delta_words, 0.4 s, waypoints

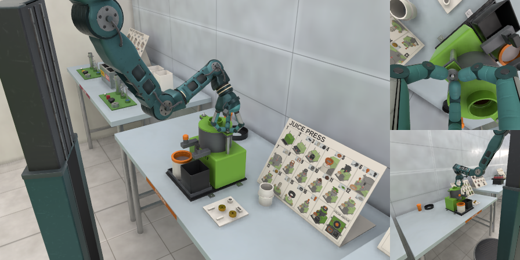R 111 608 1145, 0 100 0, -77 0 64, 16, tips 0 -20 136, 12 7 136, -12 7 136. Base. Camera 860, -1 46 89, 100 2 0

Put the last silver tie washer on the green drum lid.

R down 6 tipaway 0 close 15t500503499i497500498m503500499 B500500500
